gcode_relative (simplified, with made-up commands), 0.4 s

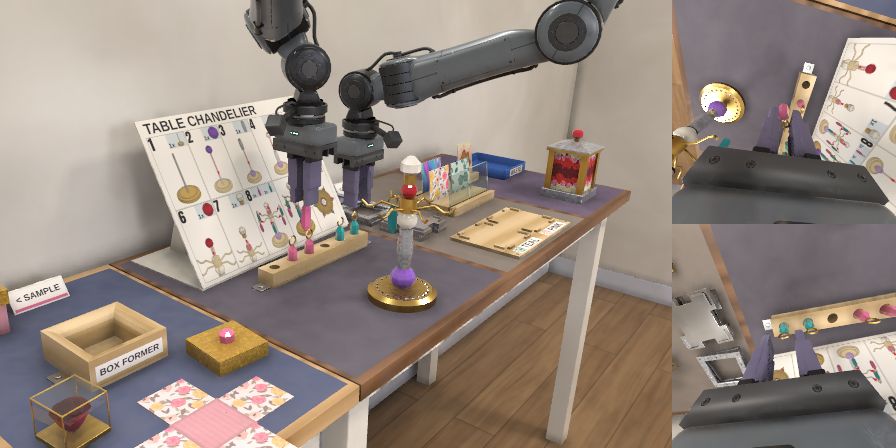R 485 -120 104, 0 0 -100, 3 100 0, 31. L 449 81 163, 0 0 -100, 100 1 0, 17. Base. Camera -203 854 483, 57 -75 -34, -79 -61 3

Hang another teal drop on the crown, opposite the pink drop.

T2 G91 G1 X-11.4 Y-6.1 Z4.9 A0.1 B-0.2 C-16.8 S9.7
